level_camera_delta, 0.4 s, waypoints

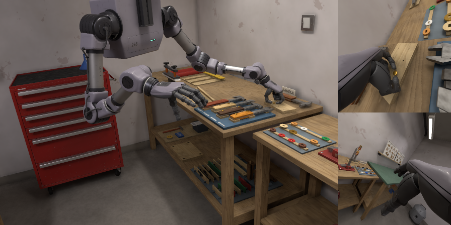R 43 330 854, 53 83 -19, 73 -56 -40, 96, tips 15 -12 123, 26 105 124, 5 106 125, -16 106 122, -40 102 103. L 557 587 1505, 0 100 0, -92 0 38, 10, tips 15 -29 109, 22 -64 109, 5 -44 74, -11 -40 66, -27 -38 59. Base. Camera 606, -3 36 93, 100 8 0

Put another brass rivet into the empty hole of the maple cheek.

L501502499500500500499t500500500i500500500m500500500r500500500l500500500 B500500500
